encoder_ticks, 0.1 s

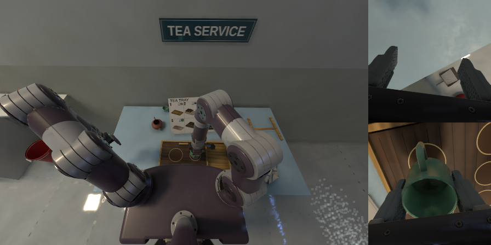R joints -27 20 57 102 16 0 -79, 289 -73 121, 1 0 -100, -100 1 -1, 67. L joints 49 30 23 111 0 17 -4, 280 442 197, -1 -1 -100, -71 70 0, 94. Torso joints 842. Base. Head 0 57. Camera 12 3 905, 54 0 -84, 0 -100 0
1743,2277,2701,3211,2232,2046,1150,67,2605,2390,2304,3313,2049,2238,2008,94,842,0,0,2048,2048,2697

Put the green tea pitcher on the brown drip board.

1747,2271,2709,3204,2230,2052,1148,56,2602,2390,2304,3313,2047,2237,2013,94,842,0,0,2048,2049,2697
